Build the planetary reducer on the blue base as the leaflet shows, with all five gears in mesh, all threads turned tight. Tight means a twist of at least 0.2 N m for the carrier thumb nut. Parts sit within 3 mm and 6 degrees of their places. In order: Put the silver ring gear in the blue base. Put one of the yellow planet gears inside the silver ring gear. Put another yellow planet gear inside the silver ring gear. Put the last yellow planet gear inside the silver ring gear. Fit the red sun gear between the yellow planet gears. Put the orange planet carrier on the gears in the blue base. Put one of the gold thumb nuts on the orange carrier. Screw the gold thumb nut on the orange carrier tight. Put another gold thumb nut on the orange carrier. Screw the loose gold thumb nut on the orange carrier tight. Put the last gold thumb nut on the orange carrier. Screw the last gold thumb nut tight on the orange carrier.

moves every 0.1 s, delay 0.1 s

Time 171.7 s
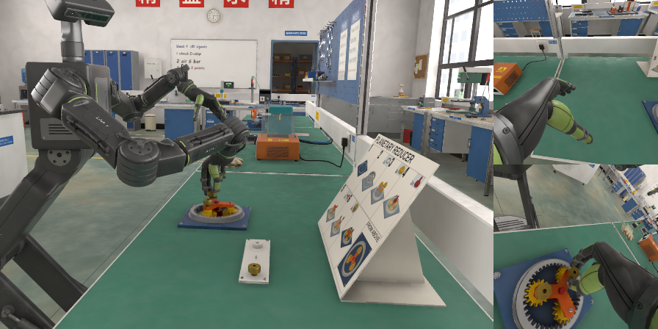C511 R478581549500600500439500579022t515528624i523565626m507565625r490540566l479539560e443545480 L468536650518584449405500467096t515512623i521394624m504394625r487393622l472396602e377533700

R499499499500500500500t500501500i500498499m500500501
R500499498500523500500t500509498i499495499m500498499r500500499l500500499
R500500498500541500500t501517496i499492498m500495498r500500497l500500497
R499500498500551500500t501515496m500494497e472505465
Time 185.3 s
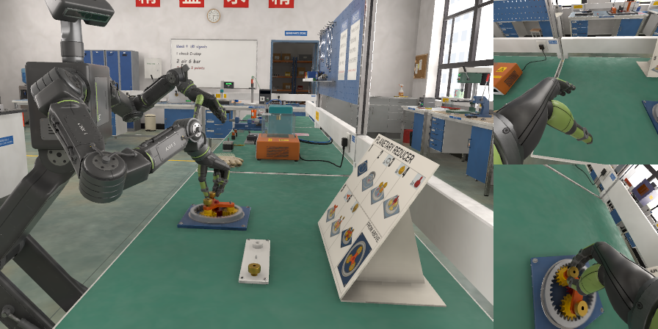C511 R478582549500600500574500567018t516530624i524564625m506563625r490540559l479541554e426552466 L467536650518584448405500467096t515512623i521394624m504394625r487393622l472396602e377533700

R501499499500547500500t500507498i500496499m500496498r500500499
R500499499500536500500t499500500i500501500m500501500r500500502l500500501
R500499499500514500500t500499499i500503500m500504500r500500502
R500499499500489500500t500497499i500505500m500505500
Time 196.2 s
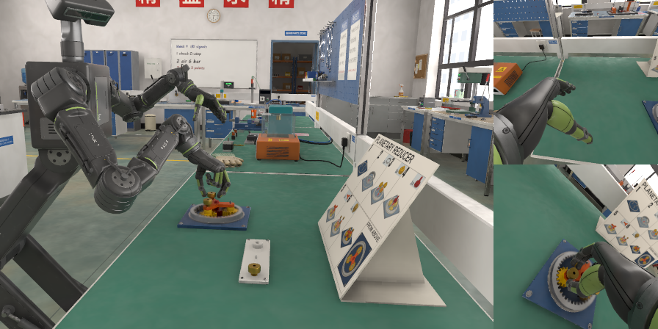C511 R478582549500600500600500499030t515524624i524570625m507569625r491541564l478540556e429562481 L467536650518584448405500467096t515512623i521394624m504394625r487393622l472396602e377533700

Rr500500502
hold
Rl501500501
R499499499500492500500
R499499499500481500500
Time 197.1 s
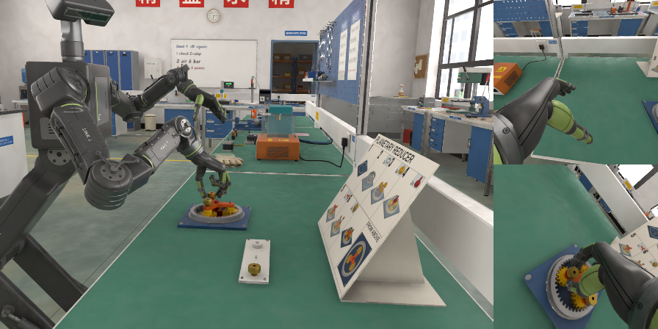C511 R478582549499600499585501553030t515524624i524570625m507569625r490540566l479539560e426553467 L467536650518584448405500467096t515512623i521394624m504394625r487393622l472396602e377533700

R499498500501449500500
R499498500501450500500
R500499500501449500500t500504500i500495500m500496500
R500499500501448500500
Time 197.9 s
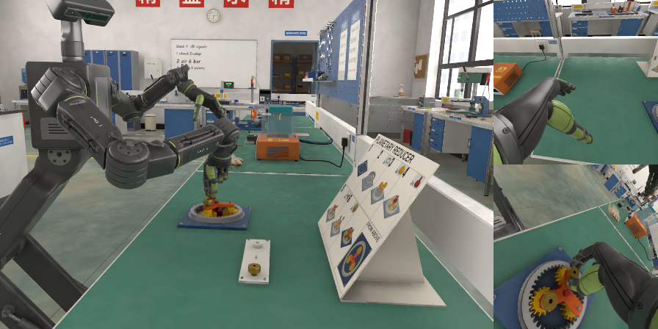C511 R478582549500600501466499594022t515528624i524565626m507564625r490540566l479539560e438545474 L468536650518584449405500467096t515512623i521394624m504394625r487393622l472396602e377533700

R499499499500526500500t500507498i499496499m500498499r500500499l500500499
R499499498500543500500t501515496i499492498m499495498r500500497l501500497
R499499499500550500500t502520494i499490497m499491496
R500499499500551500500r500500497l501501497
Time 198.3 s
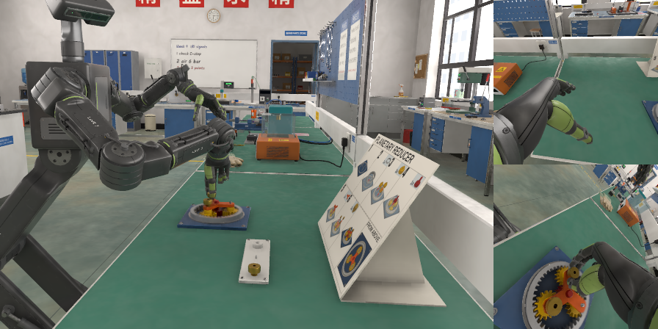C511 R478582549500600500496500600019t514529624i524563625m506564625r490540565l479539559e434545469 L467536650518584448405500467096t515512623i521394624m504394625r487393622l472396602e377533700

R500499499501550500500i498489497m500490496r500500497l501501497
R500498499501550500500i498490497e489515501
R500498499500550500500m500491497r500500497l500500498
R500499499500552500500r500500497l500500498
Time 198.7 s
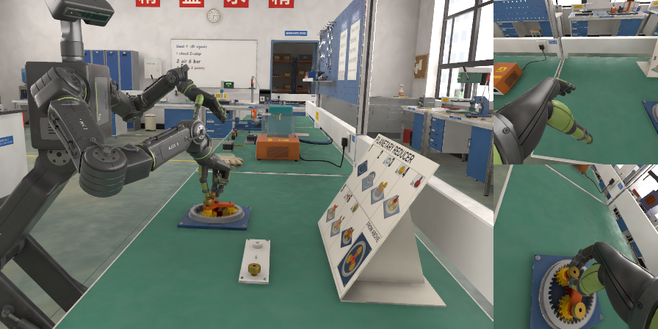C511 R478582549499600500565500576018t514530624i524563625m506563624r491540561l480540555e427549464 L467536650518584449405500467096t515512623i521394624m504394625r487393622l472396602e377533700

R500499499500552500500
R500498499500543500500t504518494r499501497l500501498
R501498499500532500500
R501499499499517499500
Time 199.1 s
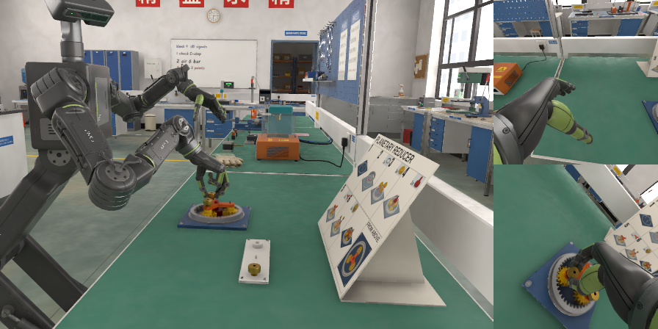C511 R478582549499600501599501514018t514530624i524563625m506563625r490540558l479540553e429559476 L467536650518584448405500467096t515512623i521394624m504394625r487393622l472396602e377533700

R500499499499506499500
R500498498t505520494r500501499l500501499
hold
Rt503515496i498493498m500494498
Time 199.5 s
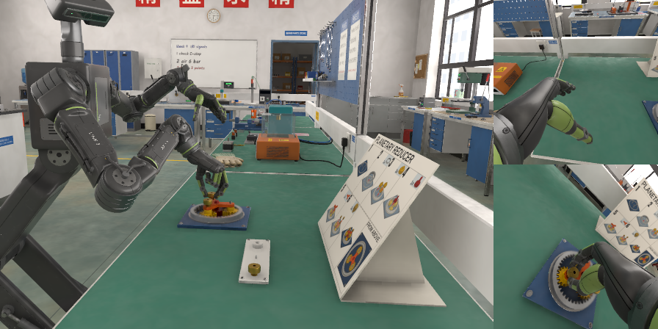C511 R478582549500600500600500498018t514529624i524562625m506562625r490541557l479541551e430561480 L467536650518584448405500467096t515512623i521394624m504394625r487393622l472396602e377533700

Rt501505499i499498500m500498500
Rt500499500i500501500m500501500r500499501l500499501
Rt500497500i500503500m500503500
Rt500496499i500505499m500505499
Rt500495500i500507500m500507500r500499504l500500502
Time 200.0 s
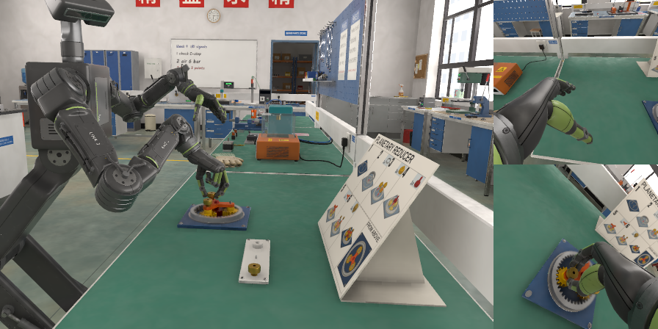C511 R478582549500600500600500498023t514526624i524564625m506564625r490541557l478541552e430561480 L467536650518584448405500467096t515512623i521394624m504394625r487393622l472396602e377533700

Rl501499505
Rt501499500r500499504
R499500500500498500500t501502500i499499500m500500501r500500506l501499506
R499499500500489500500i499499500m500499500r500500503l500500502
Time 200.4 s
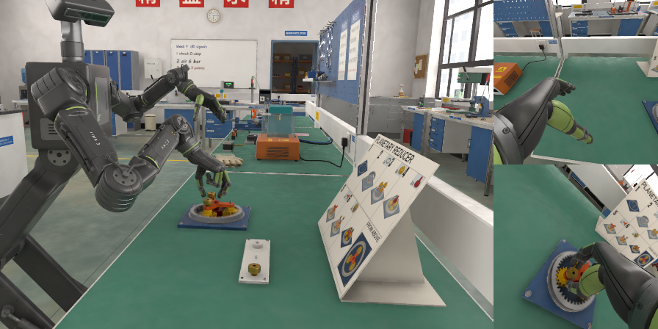C511 R478582549500600500600500498033t514523624i524570625m506570625r490540562l479540556e430561480 L467536650518584448405500467096t515512623i521394624m504394625r487393622l472396602e377533700

R499499499500477500500m500499500r500500502l500500502
R499499499500464500500r500500501l500500501
R498499499500455500500
R499498499501460500500
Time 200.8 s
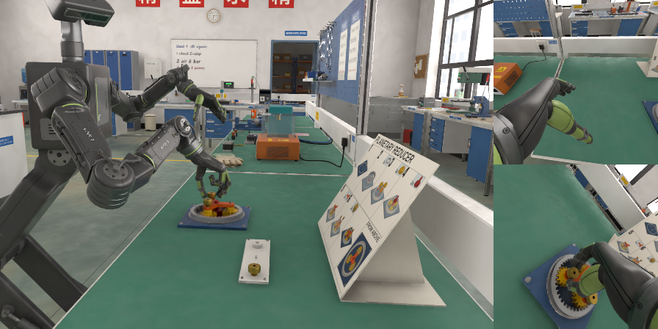C511 R478582549500600499588501547030t515524624i523569625m506569625r490540565l479539559e427554469 L467536650518584448405500467096t515512623i521394624m504394625r487393622l472396602e377533700

R500498499501470500500t500504500i500495500m500495500
R500498499501484500500
Ri500495500m500495500
R499499500t500504500i500495500m500495500
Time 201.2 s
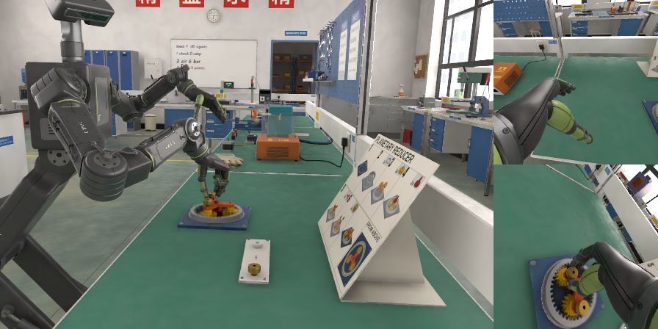C511 R478582549500600500572500569023t515527624i523565626m506565625r490540566l479539559e427550465 L468536650518584448405500467096t515512623i521394624m504394625r487393622l472396602e377533700

Rt500499500i500494500m500495500
Ri500500499m500495500
Rt501507499i499496499m500497499
Rt502521494i499491497m499493496r500501498l500500498
Rt503525492i498488496m499491495r500500497l501500497
hold
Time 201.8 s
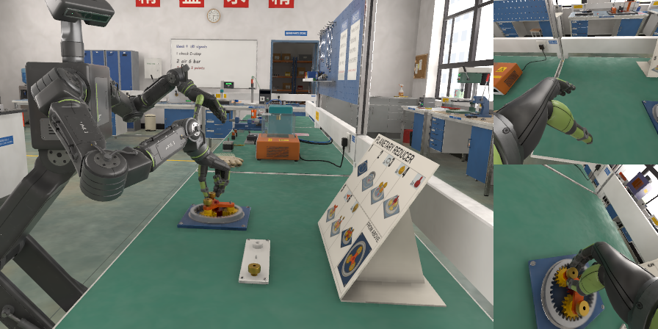C511 R478582549500600500572500569019t515528624i524563626m506561625r490540565l479539559e427550465 L467536650518584448405500467096t515512623i521394624m504394625r487393622l472396602e377533700

Ri498487496m500490496r500500497l501501497
R499499500500505500500t503523492r500500497
R499499499500511500500t503524492l500500498
R499499499500518500500i498487495m500489495r500500497l500500498
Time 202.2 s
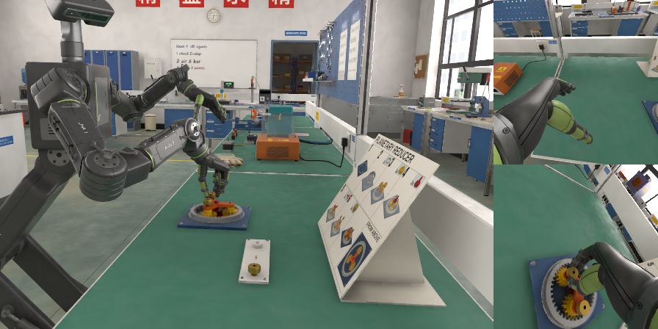C511 R478582549499600500574500567017t514529624i524562625m506561625r490540561l479540555e427550465 L467536650518584449405500467096t515512623i521394624m504394625r487393622l472396602e377533700

R499499499500523500500t504526490i497486495m499488494l500500498
R499500499500526500500t505527490i497486495r500501497l500501498
R499499499500527500500t506527490l500501498
R499499499500526500500t508528489i497485495m500487494
